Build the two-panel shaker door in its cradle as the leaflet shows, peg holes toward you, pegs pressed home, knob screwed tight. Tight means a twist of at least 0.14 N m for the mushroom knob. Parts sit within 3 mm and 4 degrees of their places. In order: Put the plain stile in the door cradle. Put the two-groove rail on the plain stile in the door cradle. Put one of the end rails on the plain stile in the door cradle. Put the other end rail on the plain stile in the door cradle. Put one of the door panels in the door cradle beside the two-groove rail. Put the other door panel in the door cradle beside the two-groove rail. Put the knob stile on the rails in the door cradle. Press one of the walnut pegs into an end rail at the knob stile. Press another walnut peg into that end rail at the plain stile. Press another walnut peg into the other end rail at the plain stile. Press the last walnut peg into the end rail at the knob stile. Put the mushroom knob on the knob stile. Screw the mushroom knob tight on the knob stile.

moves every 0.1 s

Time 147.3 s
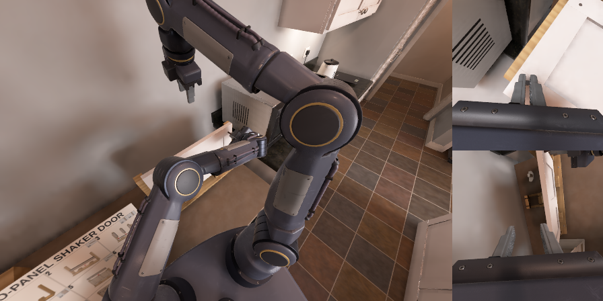C549 R471561364487593534555535424042e535533298 L510630392465550579437550441007e473576298 E471549

L495499503
L495499503
L495499503
L496499502
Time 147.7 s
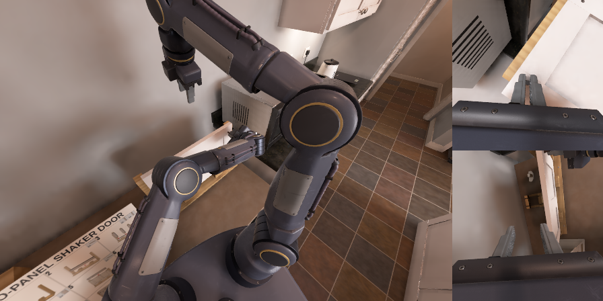C549 R471561364487593534555535424042e535533298 L508630394465550579437550441007e473576298 E471549

L497498501
L498498500
hold
hold
L499499499
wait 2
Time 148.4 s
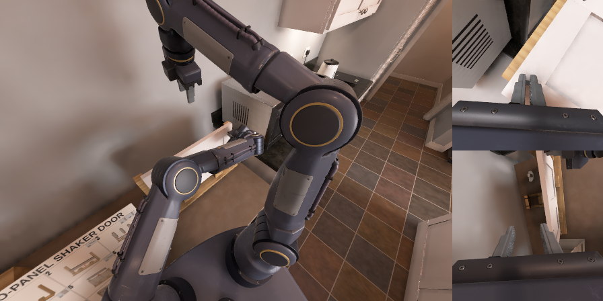C549 R471561364487593534555535424042e535533298 L507630395465550579437550441007e472576299 E471549

L498499500
L497499501
L497498501
L496498502
L495499503
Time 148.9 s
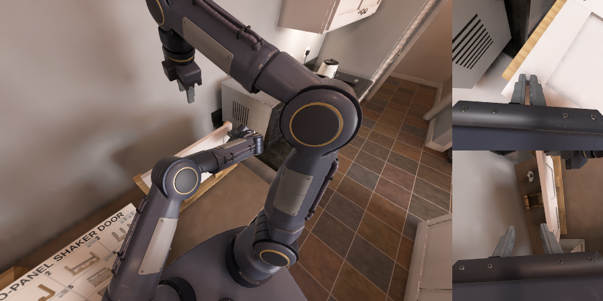C549 R471561364487593534555535424042e535533298 L507630395465550579437550440007e472577299 E471549

L494499504
hold
L493499505
L492498506
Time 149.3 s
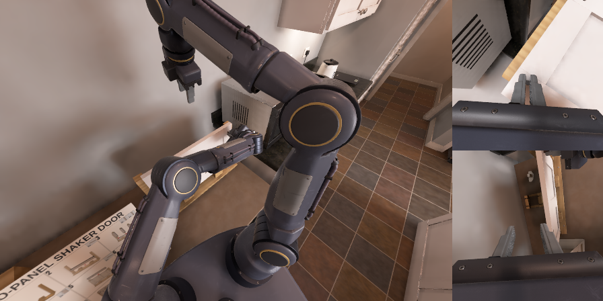C549 R471561364487593534555535424042e535533298 L507630396465550579437550440006e472577299 E471549

L491498506
hold
hold
L495498502501499501518
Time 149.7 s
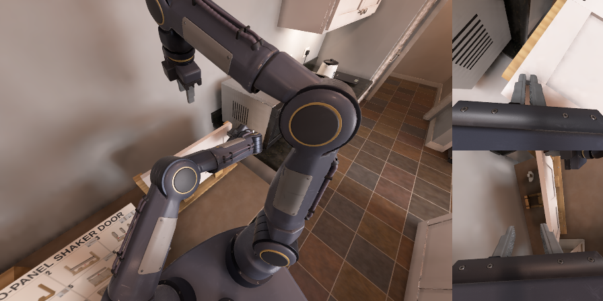C549 R471561364487593534555535424042e535533298 L506630396465551579437550440006e471577299 E471549

L498498499
L499498498
L501499497
hold
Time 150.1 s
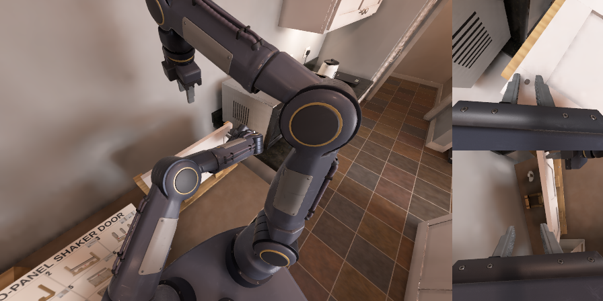C549 R471561364487593534555535424042e535533298 L507630395464550579437550440024e472576298 E471549

hold
L500499498
L501498497
L505496490
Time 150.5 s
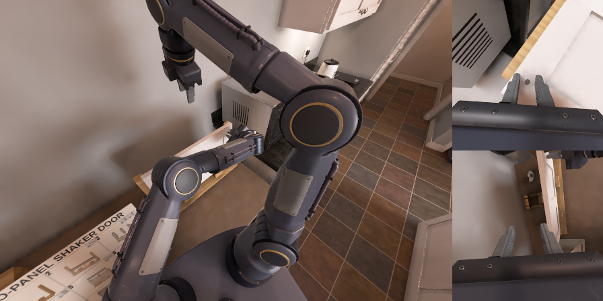C549 R471561364487593534555535424042e536533298 L507629395464550579437550440024e472576298 E471549

L510493481
L512489472
L508485466501500500503
L488479463
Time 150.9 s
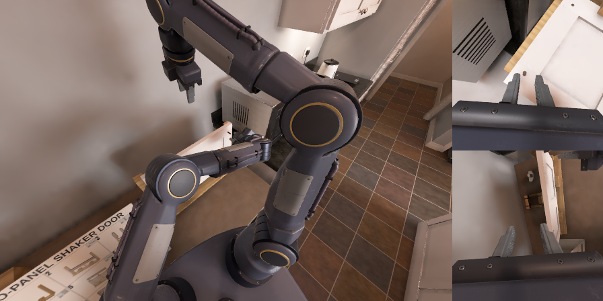C549 R471561364487593534555535424042e535533298 L511625383465549580437550441024e473570294 E471549

L466475463e464460482
L450473465499499500500e453459479
L445475466498500501500e451462475
L443478467495500503500e453467471
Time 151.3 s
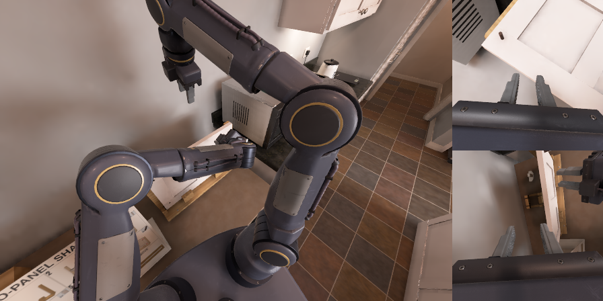C549 R471561364487593534555535424042e536533298 L494616371464549579436549441027e456553285 E471549

L443480468491499505500e455473470
L441482468485499508500
L442485468481500509500
L441488467479501510500
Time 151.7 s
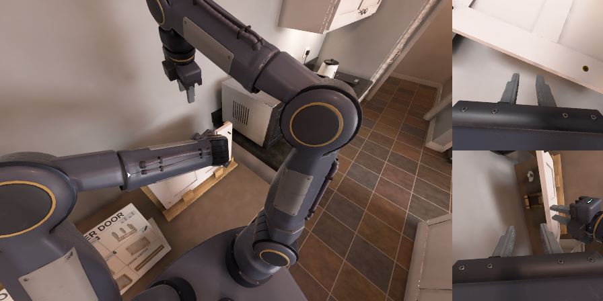C549 R471561364487593534555535424042e536533298 L468608357459561568432528433027e439543273 E471549

L443491467479502510500
L443493467478502509500
L442494466477503508500
L442497465477503507500e472496472
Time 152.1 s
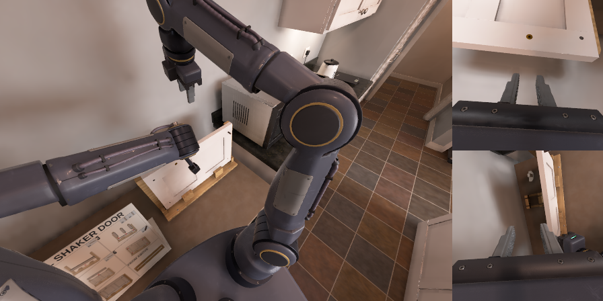C549 R471561364487593534555535424042e536533298 L445605344452573549427498432027e426538260 E471549

L443499464477504506500
L444502464477504505500
L445504464477505505500
L445506463476505504500
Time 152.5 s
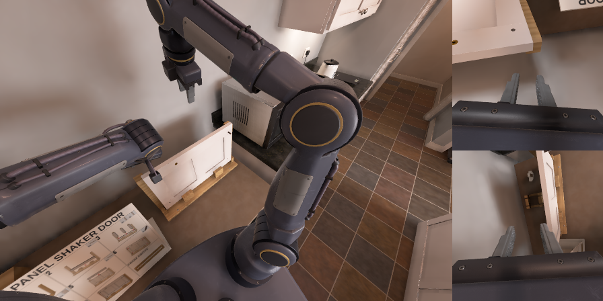C549 R471561364487593534555535424042e536533298 L422607330449581528424472442027e417537248 E471549

L446508463476505503500
L447510463477505502500
L449513463477505501500
L449515461477505500500
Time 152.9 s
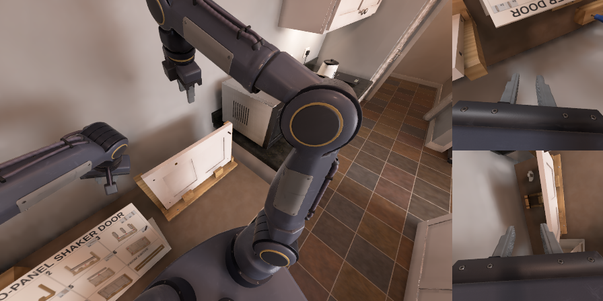C549 R471561364487593534555535424042e536533298 L400612316448586504421454460027e413537241 E471549

L451517462478505499500
L451519461477506498500
L452521462477506497500
L454523463477505496500e483509505
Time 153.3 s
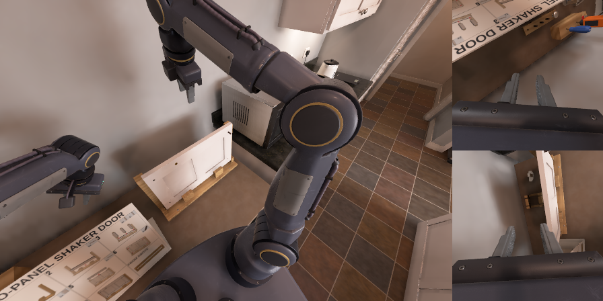C549 R471561364487593534555535424042e536533298 L380620300451585481417448483027e409539239 E471549

L456525463478505495500
L456528463478505494500
L458529463478505494500
L460532464478505493500
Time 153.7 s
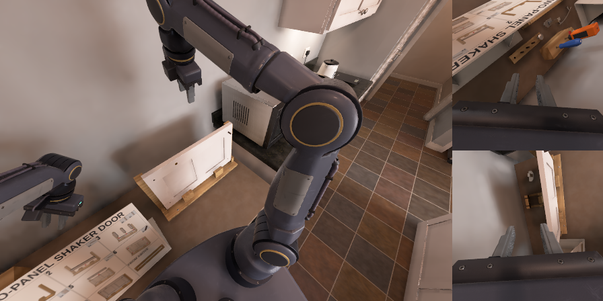C549 R471561364487593534555535424042e536533298 L363630287455580460412452502027e401544244 E471549

L462533466479504492500
L463537466480504491500
L466538468480503490500
L468542470480503489500e469538521
